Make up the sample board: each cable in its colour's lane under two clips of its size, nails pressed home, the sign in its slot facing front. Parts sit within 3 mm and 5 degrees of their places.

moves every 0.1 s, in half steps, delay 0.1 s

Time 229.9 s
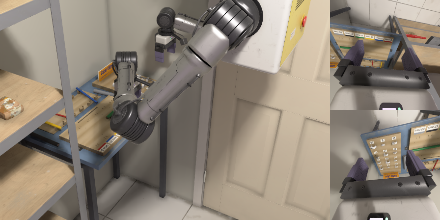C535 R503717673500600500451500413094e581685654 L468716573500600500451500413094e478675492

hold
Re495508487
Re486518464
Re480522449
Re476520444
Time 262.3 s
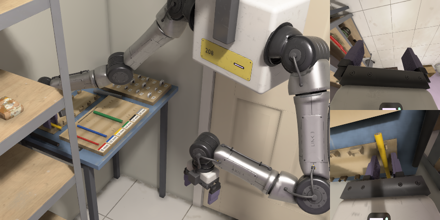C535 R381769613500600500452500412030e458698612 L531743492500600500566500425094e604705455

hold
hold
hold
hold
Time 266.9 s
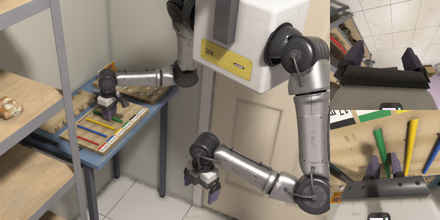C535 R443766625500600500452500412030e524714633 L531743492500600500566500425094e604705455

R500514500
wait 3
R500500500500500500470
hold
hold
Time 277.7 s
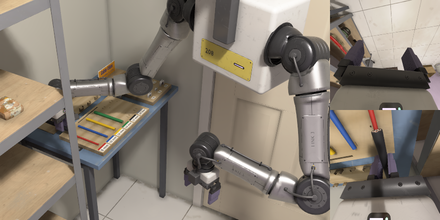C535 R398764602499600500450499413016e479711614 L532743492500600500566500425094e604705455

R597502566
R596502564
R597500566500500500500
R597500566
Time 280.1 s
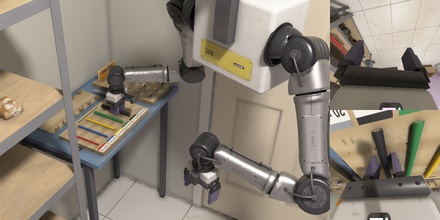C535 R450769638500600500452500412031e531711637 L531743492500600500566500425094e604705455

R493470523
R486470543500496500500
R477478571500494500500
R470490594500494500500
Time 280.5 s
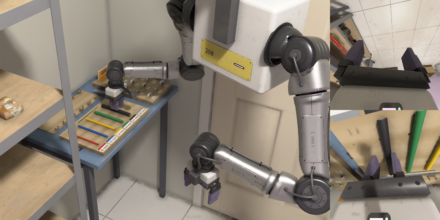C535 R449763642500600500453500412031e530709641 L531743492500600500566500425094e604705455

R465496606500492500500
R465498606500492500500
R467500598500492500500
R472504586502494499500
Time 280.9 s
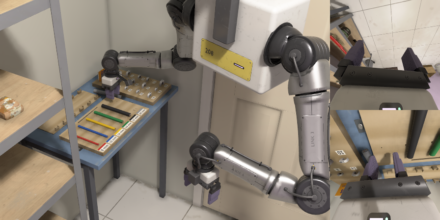C535 R442762663500600500458500409038e522703651 L531743492500600500566500425094e604705455

R480506561502496499500
R488508535
R495506515
hold
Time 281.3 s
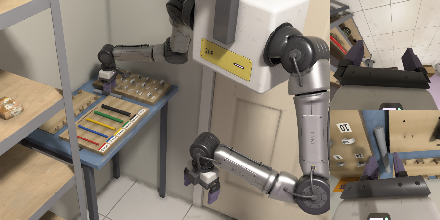C535 R437763677500600500460500408038e514700656 L531743492500600500566500425094e604705455

hold
hold
R492500502
R483502507
R472506512
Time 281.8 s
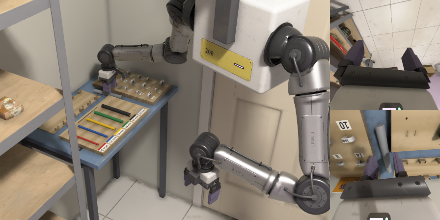C535 R437763678500600500460500408038e513699656 L532743492500600500566500425094e604705455

R470514513
R481530507
R494542501
R500540500
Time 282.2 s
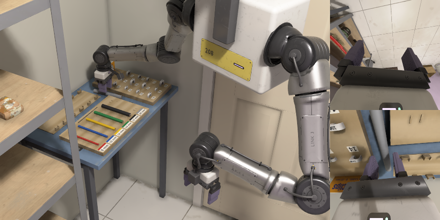C535 R431766680500600500461500408038e507699655 L531743492500600500566500425094e604705455

R500526500
R498512501
R500504500
hold
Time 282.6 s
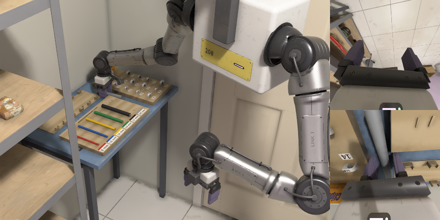C535 R431773680500600500460500408038e504700653 L531743492500600500566500425094e604705455

R502500499500500500462
hold
hold
hold
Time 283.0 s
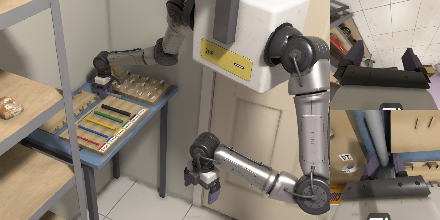C535 R432773680500600500460500408037e504700653 L531743492500600500566500425094e604705455

hold
hold
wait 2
R500498500
R498486501
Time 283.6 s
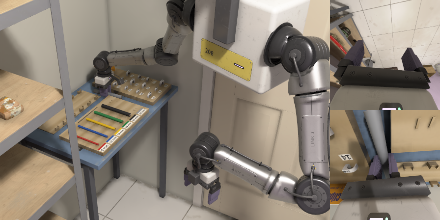C535 R432773680500600500460500408019e504700653 L531743492500600500566500425094e604705455

R500474500
R504464495
R511462484
R529472462498504501500
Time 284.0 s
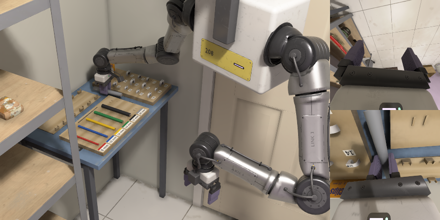C535 R432768680500600500460500408019e507700655 L531743492500600500566500425094e604705455

R546484440498506501500
R564496423500508500500
R566500415500510500500
R562506420499510498500
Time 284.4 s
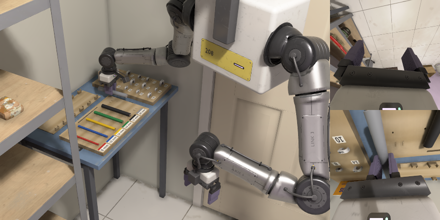C535 R441764668500600500457500410019e520702652 L531743492500600500566500425094e604706455

R553510432499506498500
R535514456500504500500
R517516478
R504512491
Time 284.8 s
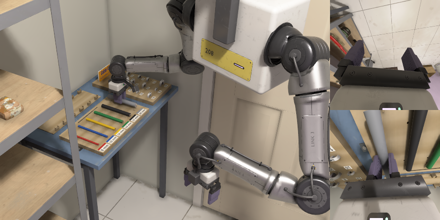C535 R452766654500600501452500412019e532706645 L532743492500600500566500425094e604705455

R499504498
hold
hold
hold
hold
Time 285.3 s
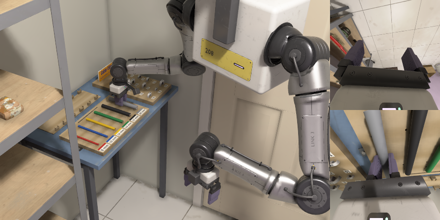C535 R452767653500600500452500412019e533707644 L531743492500600500566500425094e604705455

R499498503
hold
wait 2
R500506500
R500510500500500500515
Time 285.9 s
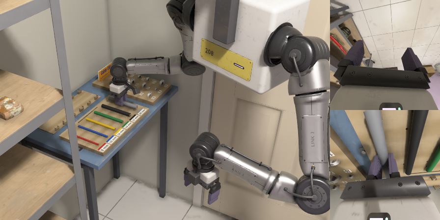C535 R452767654500600500452500412019e533706645 L531743492500600500566500425094e604705455

hold
hold
R500502500
hold
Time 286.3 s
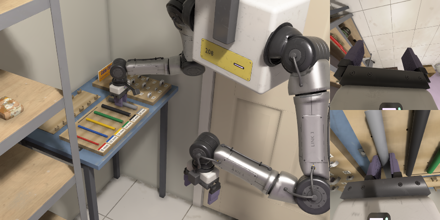C535 R452768654500600500452500412028e532707644 L531743492500600500566500425094e604705455

hold
R500498500
R500490500
R503480501
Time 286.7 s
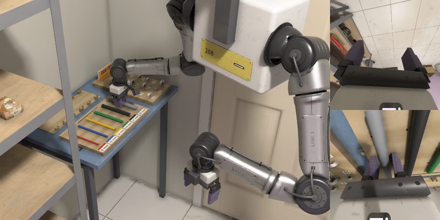C535 R452768653500600500452500412034e532707644 L531743492500600500566500425094e604705455

R510472508500500500497
R521470520
R542480536
R562490550
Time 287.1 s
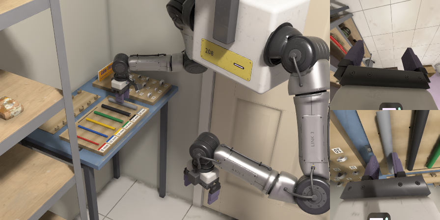C535 R455762656500600500452500412032e535705646 L531743492500600500566500425094e604705455

R574496559
R580498565
R581500566
R581502566
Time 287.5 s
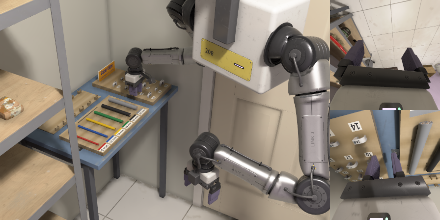C535 R471762669500600500452500412031e547699649 L531743492500600500566500425094e604705455

R578502566
R576506562
R563516551
R545526536
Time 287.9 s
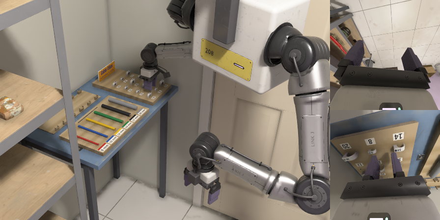C535 R487763682500600500452500412031e558692651 L531743492500600500566500425094e604705455

R522530517
R506526506
R500516500
hold
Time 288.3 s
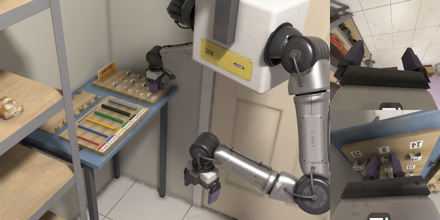C535 R492768686500600500452500412031e559691651 L531743492500600500566500425094e604705455

hold
hold
R500500500499500498469
hold
R498500501500500500500
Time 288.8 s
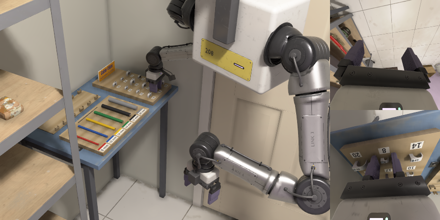C535 R492769686500600500452500412031e559692651 L531743492500600500566500425094e604705455

hold
hold
hold
hold
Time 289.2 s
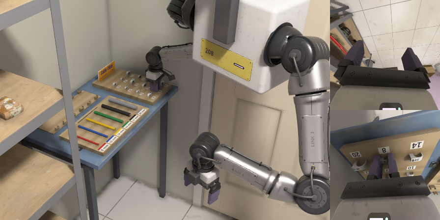C535 R492769686500600500452500412017e559692651 L531743492500600500566500425094e604705455

hold
R500488500
R500470500
R496462493e513492499
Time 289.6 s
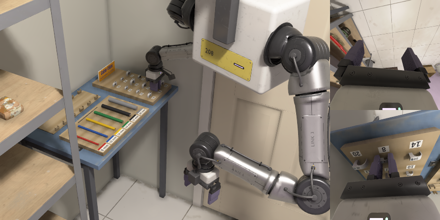C535 R492767686500600500452500412017e559691651 L531743492500600500566500425094e604706455

R488468479
R473478453
R456486429
R446494411
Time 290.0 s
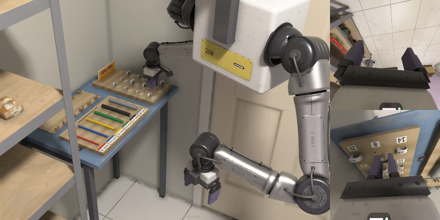C535 R488760679500600500452500412017e561691651 L532743492500600500566500425094e604706455

R440498405
R439500404
R439500404
R442500404
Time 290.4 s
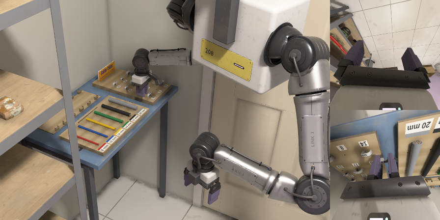C535 R475760659500600500452500412017e555698646 L531743492500600500566500425094e604706455

R442500404
R442500404
R442500404
R439500404e443540455
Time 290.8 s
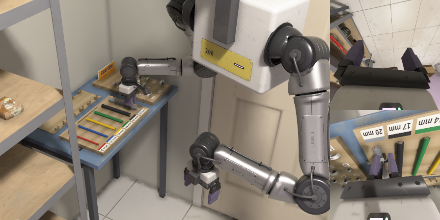C535 R463760639500600500452500412017e545706640 L531743492500600500566500425094e604706455

R440500405
R442500404
R442500404
R439500404
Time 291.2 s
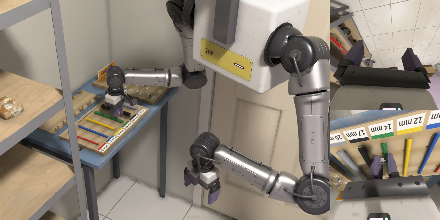C535 R450760619500600500452500412017e533714630 L531743492500600500566500425094e604705455

R439500404
R440500405
R443502406
R447506413
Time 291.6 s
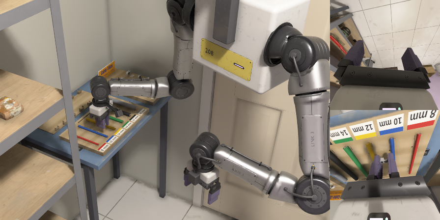C535 R437760598501600500452501412017e518719619 L531743492500600500566500425094e604705455

R455510427
R472518452
R487524478
R499522494
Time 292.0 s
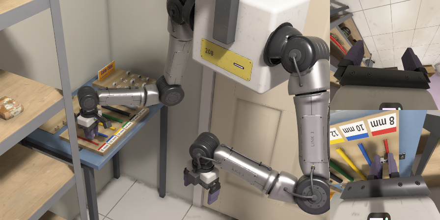C535 R429763585501600500452500412017e507720609 L531743492500600500566500425094e604705455

hold
R500502500
hold
hold
R500502500
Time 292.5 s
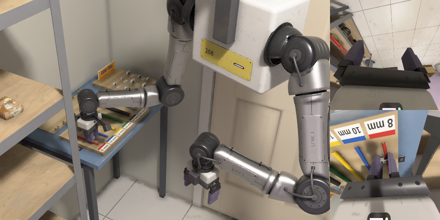C535 R429765584500600500452500412017e507720608 L531743492500600500566500425094e604705455

R499506498
R499510498
R500512500
R500514500
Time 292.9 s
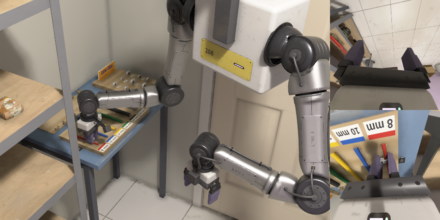C535 R429767584501600500452500412017e507720608 L531743492500600500566500425094e604705455

R500516500
R503520501
R506522503
R508526502
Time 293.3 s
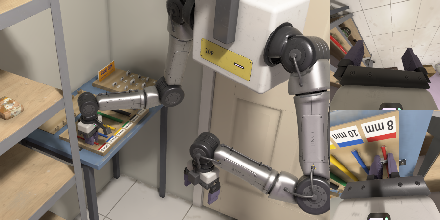C535 R429769584501600500452500412017e507720607 L531743492500600500566500425094e604705455

hold
R504512502
R500500500
R498496501
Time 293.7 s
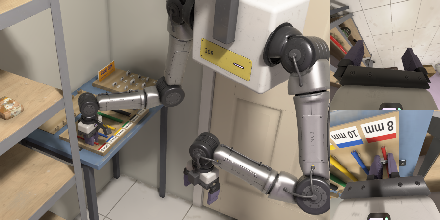C535 R429769584500600500452500412017e508720607 L531744492500600500566500425094e604705455

hold
hold
hold
R500500500500500500500
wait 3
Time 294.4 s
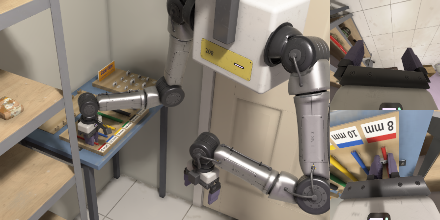C535 R429769584500600500452500412017e507720607 L531743492500600500566500425094e604705455

R500500500500500500514
hold
hold
hold
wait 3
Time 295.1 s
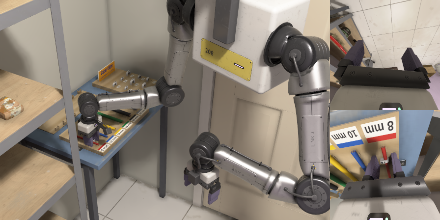C535 R429769584500600500452500412031e507720607 L531743492500600500566500425094e604705455

R498490501
R499476503
R502468520
R508466542
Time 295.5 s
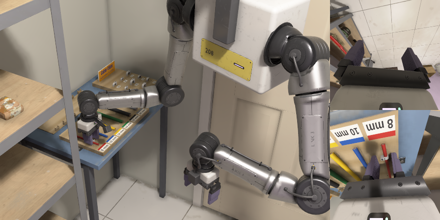C535 R429766585500600500452500412031e507720608 L531743492500600500566500425094e604705455

R512476572
R517488592
R520496604
R519500607
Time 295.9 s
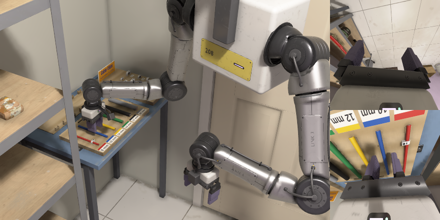C535 R432762601500600500452500412031e511719616 L531743492500600500566500425094e604705455

R518502605
R518500605
R519500607
R519500607
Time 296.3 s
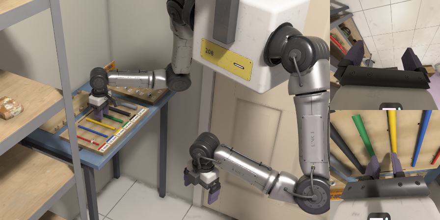C535 R435762623500600499452499412031e516716628 L531743492500600500566500425094e604705455

R518500605
R518500605
R518500605
R518500605
